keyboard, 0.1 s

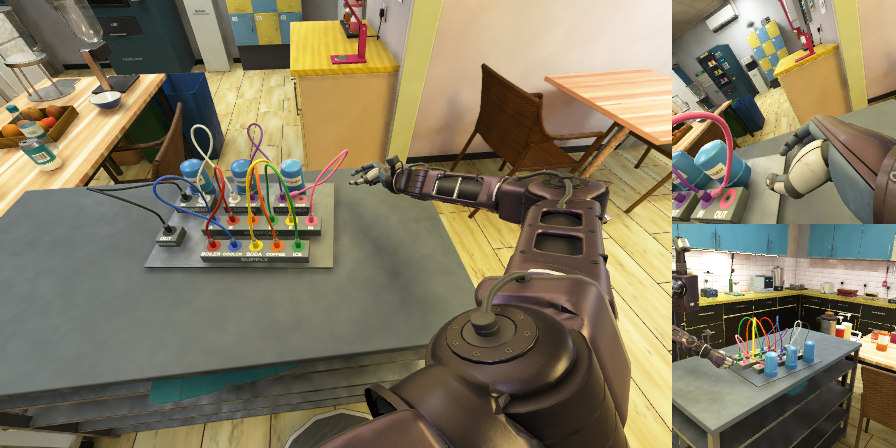R 48 469 577, -89 44 11, 17 10 98, 15, tips 13 20 104, 13 59 105, 5 37 63, -9 34 55, -18 32 50. Base. Head -36 49. Camera 584, 0 75 66, 100 0 0

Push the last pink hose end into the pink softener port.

> a3 r2 w3 j3
